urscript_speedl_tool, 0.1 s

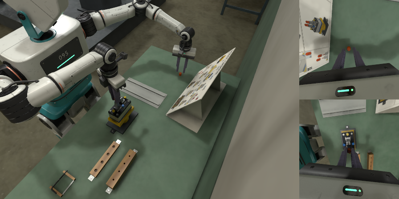R -150 679 519, 1 100 -1, 69 -1 -72, 16. L 205 836 874, 0 100 0, -96 0 27, 31. Base. Camera 882, 0 80 60, 100 -1 0

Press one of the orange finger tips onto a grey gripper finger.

speedl(in_tool([-0.001, 0.001, 0.019, 0.00, 0.00, 0.00]), a=5) # right
rq_move(237) # right
speedl(in_tool([0.000, 0.000, 0.000, 0.00, 0.00, 0.00]), a=5) # left
rq_move(193) # left
set_base([0.000, 0.000, 0.00])
